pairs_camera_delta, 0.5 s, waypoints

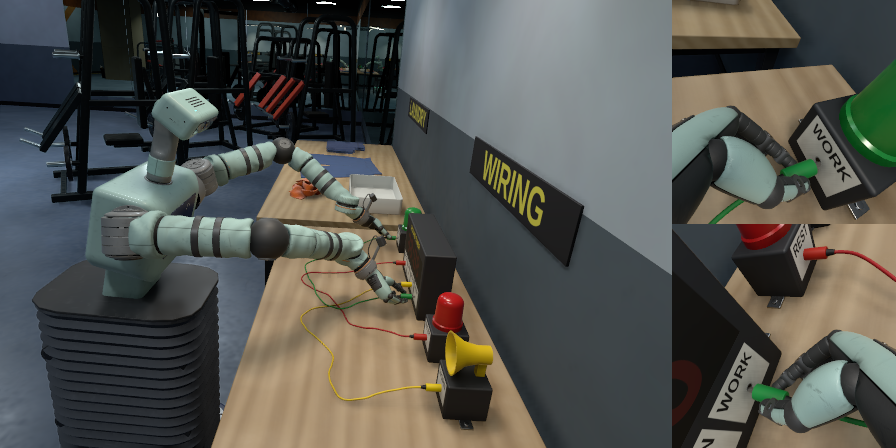R 183 195 1229, 77 34 54, 9 78 -62, 3, tips 14 28 104, 13 51 105, 5 38 53. L 190 46 1618, 72 67 -18, -18 -7 -98, 4, tips 14 -27 105, 13 -49 106, 6 -38 52. Base. Camera 652, 6 -93 -36

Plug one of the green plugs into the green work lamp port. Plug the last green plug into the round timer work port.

R: position x=+6 y=+0 z=-1 rotation rx=+0.0 ry=+0.2 rz=+0.0 grip=-3 thumb thumb_x=+1 thumb_y=+10 thumb_z=-3 index index_x=+2 index_y=-11 index_z=-4 middle middle_x=+0 middle_y=+0 middle_z=+0 | L: position x=+5 y=-1 z=+1 rotation rx=+0.0 ry=-0.1 rz=-0.1 grip=-4 thumb thumb_x=+1 thumb_y=-13 thumb_z=-4 index index_x=+2 index_y=+13 index_z=-5 middle middle_x=+0 middle_y=+0 middle_z=+0 | base forward=+0 left=+0 turn_left=+0.0
